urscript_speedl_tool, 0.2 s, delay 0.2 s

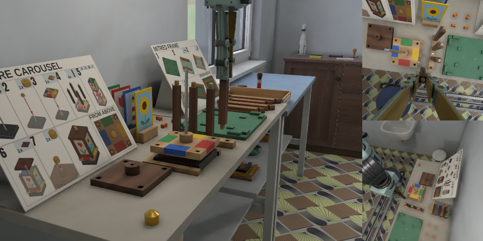R 117 147 1022, 0 100 1, 42 -1 91, 19. Camera 384, 0 27 96, 100 0 0

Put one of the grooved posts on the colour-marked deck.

speedl(in_tool([0.015, -0.238, -0.017, 0.00, 0.00, 0.00]), a=5)
rq_move(243)
